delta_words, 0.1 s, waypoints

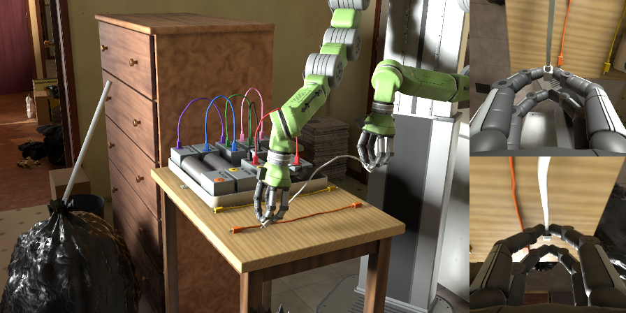R 90 581 1255, -16 98 -9, 45 0 -89, 3, tips 19 -10 146, 18 9 146, -18 6 147, -18 -4 148. L 403 487 1418, -9 99 -5, -48 0 88, 8, tips 19 12 146, 18 -12 146, -18 -4 143, -18 6 144. Base. Camera 636, 0 31 95, 100 0 0

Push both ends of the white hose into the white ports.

R left 6 up 47 away 13 tipaway 2 cw 2 tipright 3 close 3t500511495i500483492m500480490r500520489 L left 2 down 39 away 1 tipaway 2 tipright 5 close 8t500483492i500525487m500517491r500482490 B500500500
